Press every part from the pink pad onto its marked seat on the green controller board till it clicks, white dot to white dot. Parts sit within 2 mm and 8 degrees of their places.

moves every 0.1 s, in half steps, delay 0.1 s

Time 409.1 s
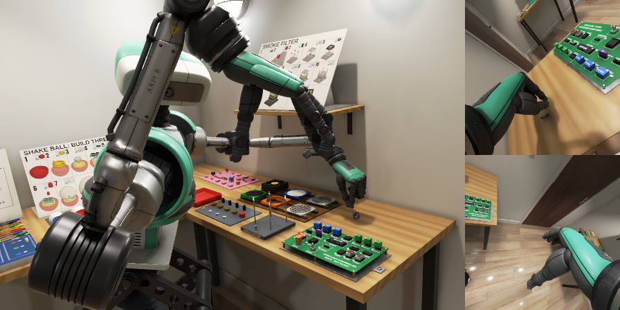C513 R512526367501600500600500506096t515488623i521606624m504606625r487607622l472604602e451549343 L583606513503600496449505586000t515460625i517447626m506456574r490459566l478461560e497561574

Lt501495498i501506498
Lm500500497r500500497l500500497
Lm500500497
L504502502t500497499i500503499m500500498
L508506502502502500500t500502500i499498500m500500501r500500502l500500502
L516512504502504502500t500507500i499492500m500500504r500501503l500500503
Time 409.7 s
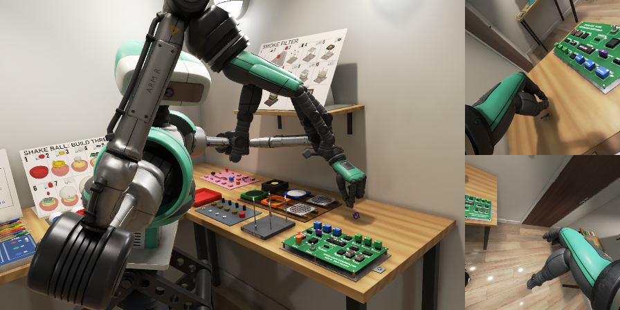C513 R511526367501600500600499506096t515488623i521606624m504606625r487607622l472604602e451549343 L584607513503600496449505586000t515460624i517448626m506456569r490460561l479461556e498561573

L526518506504506502500t500508500i499491500m500500505r500501503l500500504
L532520508504508502500t500506500r500500502l501500502
L532520508504508502500t500502500
L526520508504506502500i500499500r500499501
L516518506
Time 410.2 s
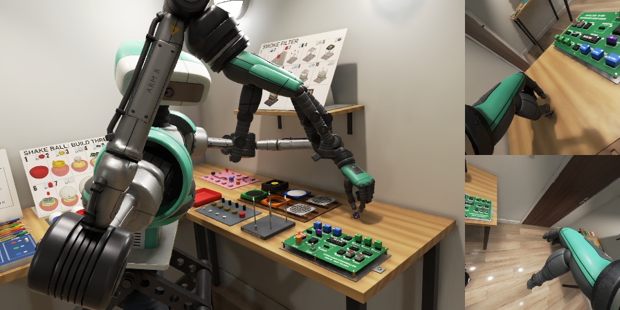C513 R512526367501600500600499506096t515488623i521606624m504606625r487607622l472604602e451549343 L590611515500600498454502589005t515467624i516439626m506456575r490460565l479461560e503562566

L508514506502502500500
L502508506
L498504504
L496502506
L496502506
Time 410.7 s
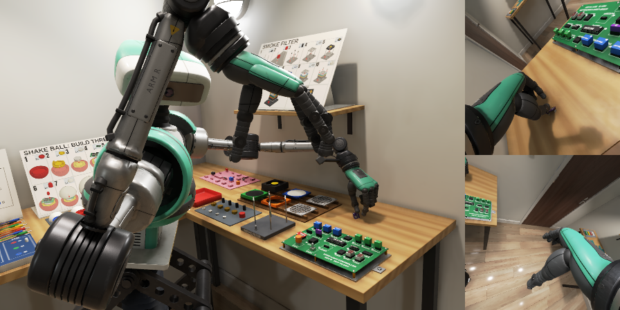C513 R511526367501600500600499506096t515488623i521606624m504606625r487607622l472604602e451549343 L592615517500600500456500590004t515467624i516439626m506456575r490460566l479461560e505563563

L498500506
L498498508
L496498508
L496500506
L496500506
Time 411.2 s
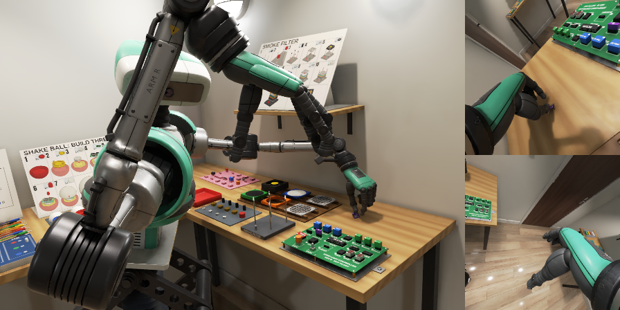C513 R511526367501600500600499506096t515488623i521606624m504606625r487607622l472604602e451549343 L592615518500600500456500590004t515467624i516439626m506456575r490460566l479461560e504563564

L496498506
L496498506
L498500506
L498500504
L498498504
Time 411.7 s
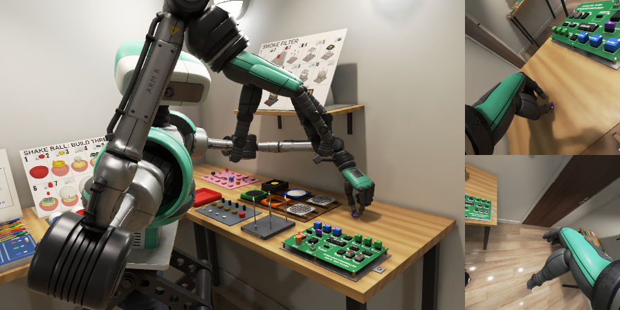C513 R511526367501600500600499506096t515488623i521606624m504606625r487607622l472604602e451549343 L591615520500600500456500590004t515467624i516439626m506456575r490460566l479461560e503563565

L498494504
L498488502
L500484500
L500484500
L500486498
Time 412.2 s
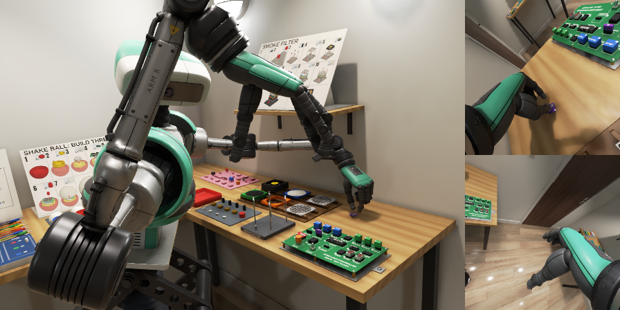C513 R511526367501600500600499506096t515488623i521606624m504606625r487607622l472604602e451549343 L591612521500600500456500590004t515467624i516439626m506456575r490460566l479461560e503562566

hold
L500496500
hold
hold
hold
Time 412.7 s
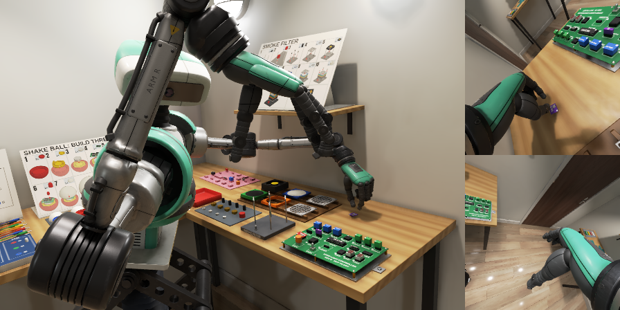C513 R511526367501600500600499506096t515488623i521606624m504606625r487607622l472604602e451549343 L591611520500600500456500590005t515467624i516439626m506456575r490460566l479461560e503562566

Lt500502501i499497501
Lt500512502i499485502
Lt500527502i499470501
Lt500537499i499463498
Lt500532496i500472496
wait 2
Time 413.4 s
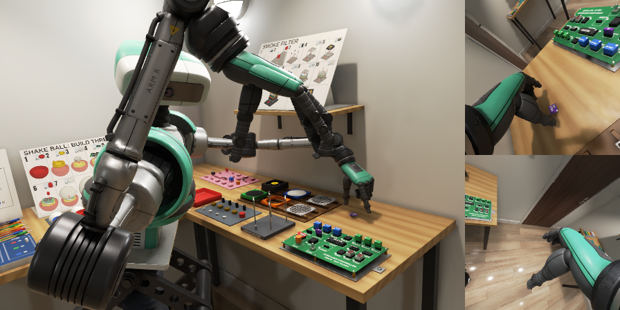C513 R511526367501600500600499506096t515488623i521606624m504606625r487607622l472604602e451549343 L591611520500600500456500590066t515508624i514398625m506456575r490460566l479461560e503562566

Li501497499
hold
Lt500490502i500504501
L500500500t500484502i500510501
Lt501485498i500512500
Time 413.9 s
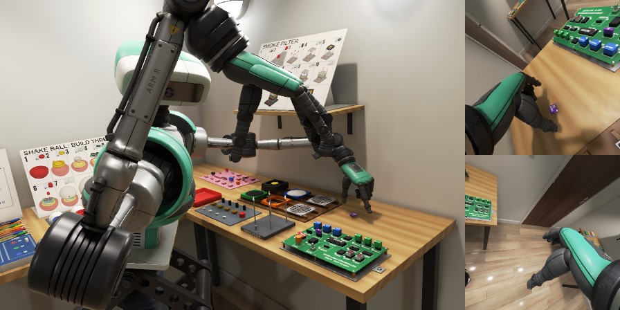C513 R511526367501600500600499506096t515488623i521606624m504606625r487607622l472604602e451549343 L591611520500600500456500590059t515503624i515402626m506456575r490460566l479461560e503562566

Lt500488492i500508498
Lt501489485i500509490
Lt501491486i501512483
Lt501490490i501510485
Lt501488495i501509492
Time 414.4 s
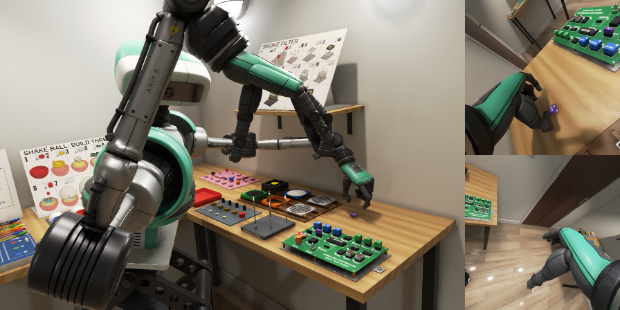C513 R511526367501600500600499506096t515488623i521606624m504606625r487607622l472604602e451549343 L591611520500600500456500590031t517485609i516421612m506456575r490460566l479461560e503562566

Lt500493499i500504498
Lt499499499i500503499m500500498r500500499l500500499
Lt499502500i500503500m500500499r500500501l500501500
Lt501500500i500505500l500500501
Lt501498500m500500501r500500501l500500501
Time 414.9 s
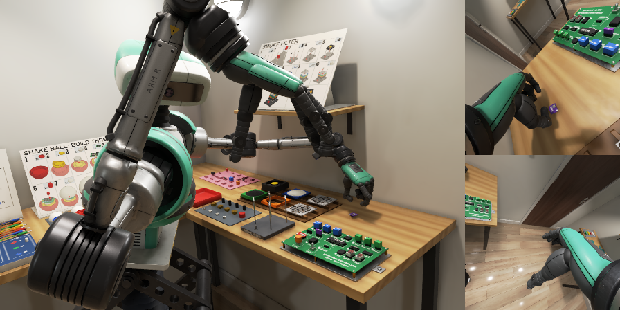C513 R511526367501600500600499506096t515488623i521606624m504606625r487607622l472604602e451549343 L591611520500600500456500590020t516478606i517429607m506456573r490460566l479461560e503562566

Lt500499500i500501500
Lt500497499i500502499m500500498r500500497l500500498
Lt500498500i500501500m499500500r500500499l500500499
Lt500499500i500502500
L498502500i500499501m500500501r500500501
L498504502
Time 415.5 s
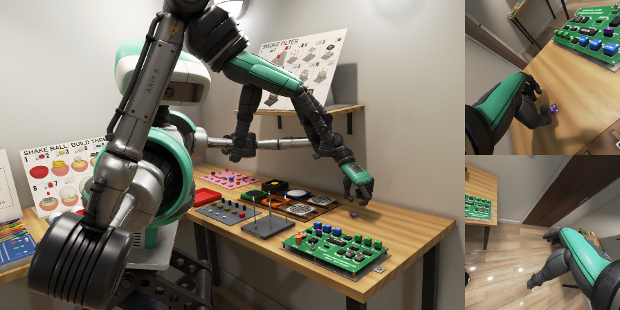C513 R511526367501600500600499506096t515488623i521606624m504606625r487607622l472604602e451549343 L591611520500600500456500590015t517475606i517432607m506456574r490460565l478461559e503562566

L500504504
L500504504
L498504502
L498506502
L500506502498502498500
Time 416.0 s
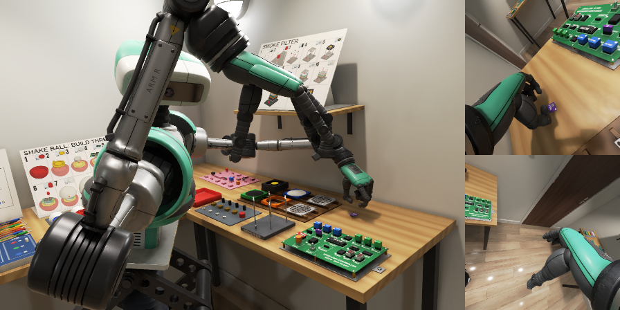C513 R511526367501600500600499506096t515488623i521606624m504606625r487607622l472604602e451549343 L590613521500600500456500590016t517475606i517431608m506456574r490460566l478461559e502563566

L500508504
L500508504
L498508504
L498508504
L498508504498500500500
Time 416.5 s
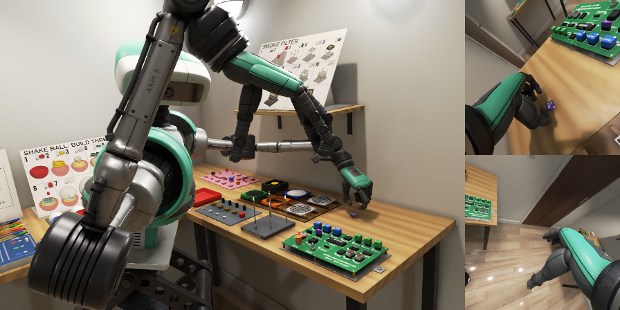C513 R511526367501600500600499506096t515488623i521606624m504606625r487607622l472604602e451549343 L590615522501600499457501590016t517475606i517431608m506456574r490460566l478461559e502564567

L500508504
L500508504
L498508504500502500500
L498508504
L500506504
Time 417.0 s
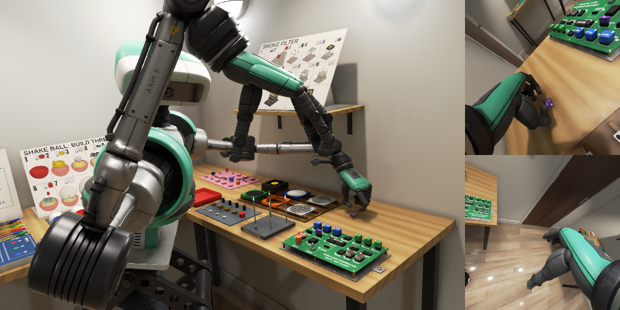C513 R511526367501600500600499506096t515488623i521606624m504606625r487607622l472604602e451549343 L590617523500600498457502590016t517475606i517431608m506456574r490460566l478461559e502565566

L500506504498500498500
L498506502
L498504502
L500502502
L500502502
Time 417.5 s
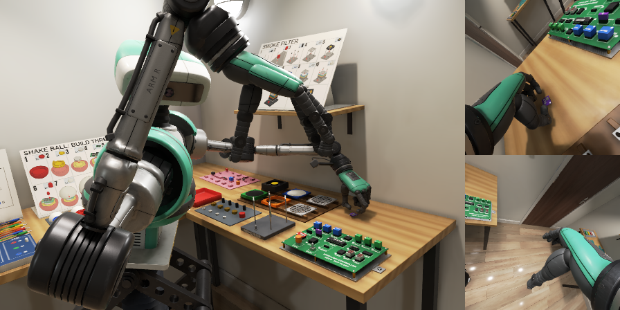C513 R511526367501600500600499506096t515488623i521606624m504606625r487607622l472604602e451549343 L590619524501600497457503590016t517475606i517431608m506456574r490460566l478461559e501566567

hold
hold
L500500502
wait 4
L498504498500502500500
L496508496e500496502
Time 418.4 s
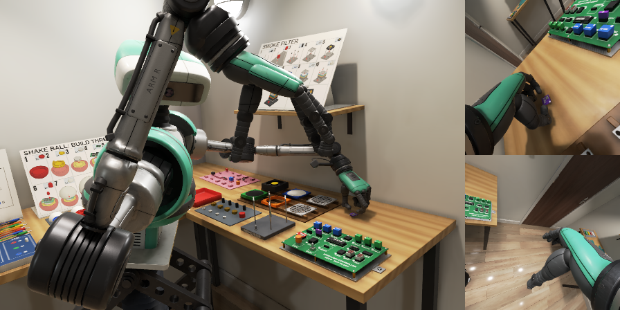C513 R511526367501600500600499506096t515488623i521606624m504606625r487607622l472604602e451549343 L590619524501600497457503590016t517475606i517431608m506456574r490460566l478461559e501566567

L496510498
L498510500
L500510500
hold
L500500500
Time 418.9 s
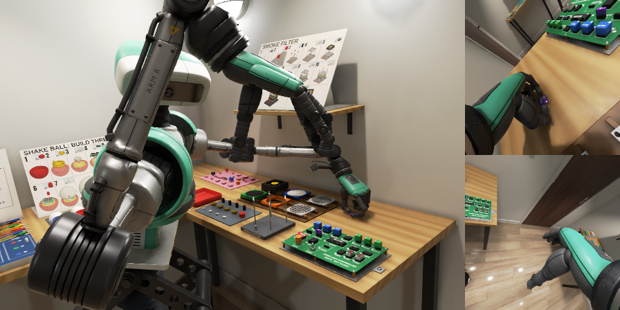C513 R511526367501600500600499506096t515488623i521606624m504606625r487607622l472604602e451549343 L590622524501600497458503591016t517475606i517431608m506456574r490460566l478461559e501566567

Lt500498500i500503500
Lt501495500i501505500
Li501505500
Li500505500
Li500505500
Lt500498500i500505500
